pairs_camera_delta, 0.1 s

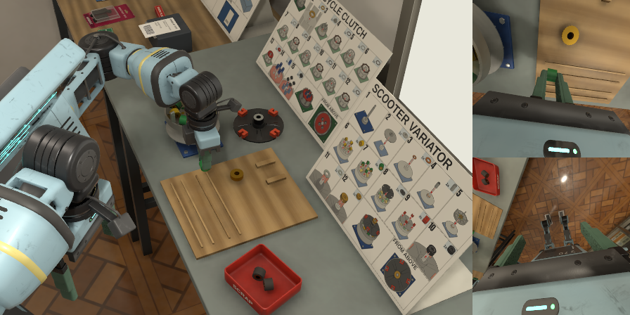R -214 148 907, 0 71 70, -34 66 -67, 110. L -74 7 1468, 1 71 71, 33 67 -67, 18. Base. Camera 1946, 0 -71 -70

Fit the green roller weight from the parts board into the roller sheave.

R: position x=+0 y=+0 z=+0 | L: position x=+1 y=-42 z=-2 rotation rx=+0.0 ry=+6.4 rz=+6.2 grip=-18 | base forward=+0 left=+0 turn_left=+0.0
